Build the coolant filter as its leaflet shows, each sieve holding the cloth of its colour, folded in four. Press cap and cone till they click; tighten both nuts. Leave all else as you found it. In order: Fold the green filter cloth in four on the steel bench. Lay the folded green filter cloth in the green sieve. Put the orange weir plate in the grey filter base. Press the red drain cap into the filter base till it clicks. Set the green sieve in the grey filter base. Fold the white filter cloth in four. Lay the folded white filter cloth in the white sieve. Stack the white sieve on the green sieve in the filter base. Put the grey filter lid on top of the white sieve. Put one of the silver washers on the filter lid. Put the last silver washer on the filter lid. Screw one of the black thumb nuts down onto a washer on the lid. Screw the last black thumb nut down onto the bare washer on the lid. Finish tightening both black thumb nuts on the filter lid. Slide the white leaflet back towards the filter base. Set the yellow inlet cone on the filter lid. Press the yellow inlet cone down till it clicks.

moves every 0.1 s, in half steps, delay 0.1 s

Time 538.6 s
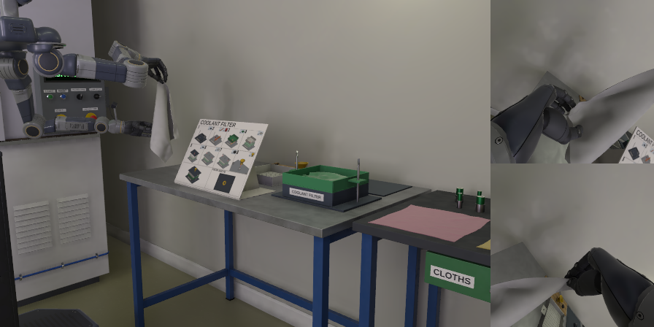C510 R403494777556582510549458576000t513543624i522547625m503549627r487547622l473549609e394488684 L388550788589517458457500410038t515480624i521427625m504427625r488426622l472425610e254544772

L503500500t500496500i500504500m500503500r500505500l500503500
L507500501t500495500m500504500r500506500l500504500
L506498499i500505500m500504500r500506500l500504500
Lt500496500i500505500m500504500r500506500l500505500
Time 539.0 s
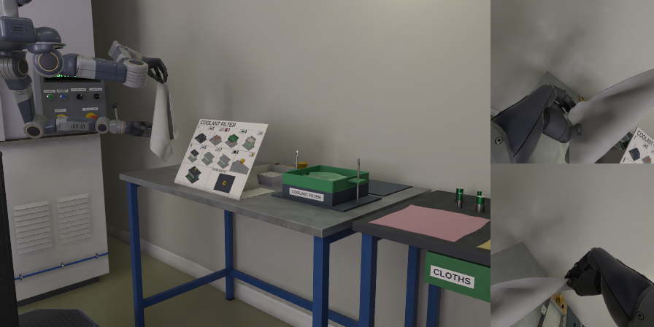C510 R403494777556582510549458576000t513543624i522547625m503549627r487547622l473549609e394488684 L389550788589517457457500410030t515475624i521431625m504431625r488432622l472428610e255544773

Lt500496500i500505500m500504500r500506500l500505500
Li500505500m500504500r500506500l500506500
Lt500496500i500505500m500504500r500506500l500506500
Lt500496500i500505500m500504500r500506500l500506500
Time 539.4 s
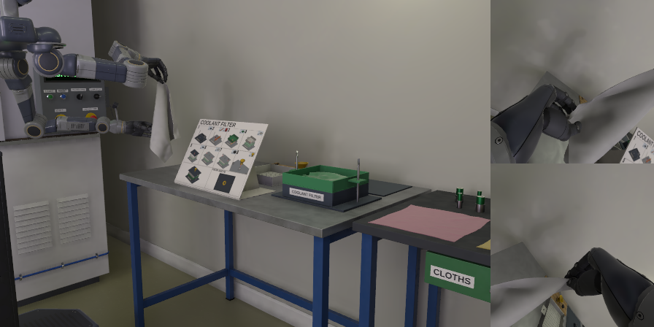C510 R403494777556582510549458576000t513543624i522547625m503549627r487547622l473549609e394488684 L389550788589517458457500410020t516472624i521437625m504435625r488439622l472435610e255544773

Lt499496500i500505500m500504500r500506500l500506500
Lt499496500i500505500m500504500r500506500l500506500
Lt500496500i500505500m500504500r500506500l500506500
Lt500495500i500505500m500504500r500506499l500506500
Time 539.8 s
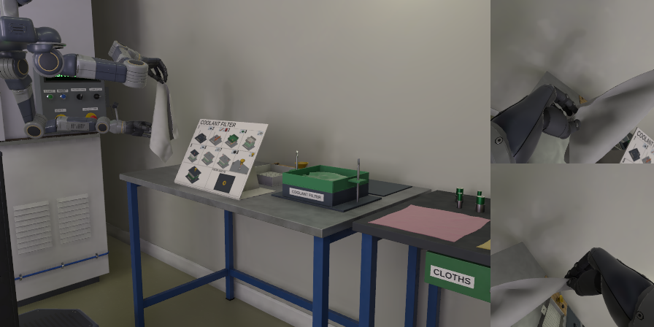C510 R403494777556582510549458576000t513543624i522547625m503549627r487547622l473549609e394488684 L389550788589517458457500410011t515467624i521442625m504440625r488445622l472441610e255544773

Lt500495500i500505500m500504500r500506499l500506500
Lt500495500i500506500m500504500r500505500l500506499
Lt500495500i500506499m500504500l500505499
Lt500495500i500506498m500505500
